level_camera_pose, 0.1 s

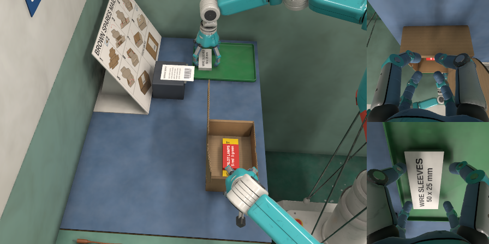R 88 1016 1168, -1 100 0, 68 0 -74, 88, tips 0 -51 123, 51 0 123, 0 51 123, -50 0 123. L 152 936 573, 6 77 64, -75 46 -48, 34, tips 0 24 123, 24 0 123, 0 -23 123, -23 0 123. Base. Camera 1821, 0 77 64, 100 0 0
R522754542499600500568500426088t500500500i500500500m500500500r500500500 L538734393506577564425546452034t500500500i500500500m500500500r500500500 B500500500

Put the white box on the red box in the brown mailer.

R523754542499600499568500426088
